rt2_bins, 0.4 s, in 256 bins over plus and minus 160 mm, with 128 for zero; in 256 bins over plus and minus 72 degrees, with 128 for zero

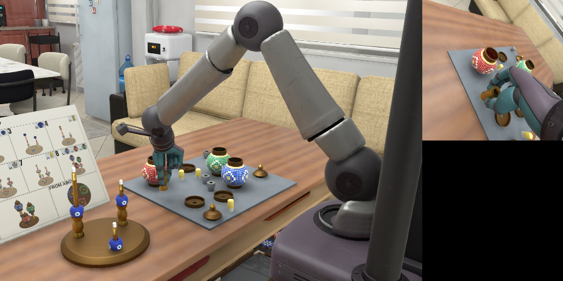R 611 -4 74, 0 0 -100, 53 -85 0, 19, tips 16 29 124, 23 63 126, 6 62 125, -10 40 61, -21 40 55. Base. Camera -220 772 566, 61 -73 -31, -76 -65 2

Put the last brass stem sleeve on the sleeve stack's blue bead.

0 125 185 163 128 128 156 245 128 128 128 128 128 128 128 128 128 128 129 126 128 128 126 128 128 128
